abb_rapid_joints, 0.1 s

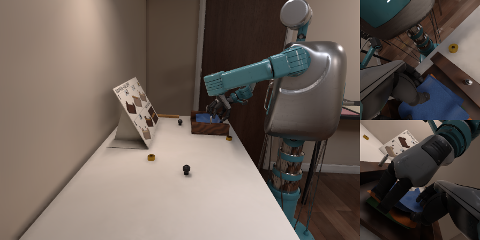R joints 72 29 -107 119 -4 -64 91, 442 -2 66, 33 18 -93, 81 44 38, 30, tips 15 24 124, 21 69 125, 4 69 125. L joints 74 20 -85 96 84 -86 -77, 397 58 66, 33 18 -93, 82 44 38, 30, tips 15 -24 124, 21 -69 126, 4 -70 125. Torso joints 345. Base. Camera -26 1244 436, 47 -83 -30, -86 -50 4
T_ROB_R: MoveAbsJ [72.5,29.4,-107.4,118.6,-4.4,-64.1,91.1], vmax, fine, tool0;
T_ROB_R: g_MoveTo 30.2;
T_ROB_R: Set_thumb [14.9,24.2,124.4];
T_ROB_R: Set_index [21.3,69.4,125.4];
T_ROB_R: Set_middle [4.0,69.4,125.2];
T_ROB_L: MoveAbsJ [74.0,20.3,-85.1,96.3,84.1,-86.1,-77.2], vmax, fine, tool0;
T_ROB_L: g_MoveTo 30.2;
T_ROB_L: Set_thumb [15.2,-24.3,124.5];
T_ROB_L: Set_index [20.9,-69.3,125.7];
T_ROB_L: Set_middle [3.9,-69.7,125.3];
Set_torso [345.5];
Set_base [0.0,0.0,0.0];

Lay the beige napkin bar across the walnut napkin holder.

T_ROB_R: MoveAbsJ [72.7,29.4,-107.2,118.9,-4.1,-64.2,90.9], vmax, fine, tool0;
T_ROB_R: Set_thumb [14.8,24.0,124.7];
T_ROB_R: Set_index [21.4,69.2,125.4];
T_ROB_R: Set_middle [3.8,70.0,125.0];
T_ROB_L: MoveAbsJ [74.0,20.3,-85.0,96.4,84.2,-86.2,-77.1], vmax, fine, tool0;
T_ROB_L: g_MoveTo 30.0;
T_ROB_L: Set_thumb [15.2,-24.4,124.5];
T_ROB_L: Set_index [20.9,-69.1,125.7];
T_ROB_L: Set_middle [4.0,-69.6,125.3];
Set_base [0.0,0.1,0.0];
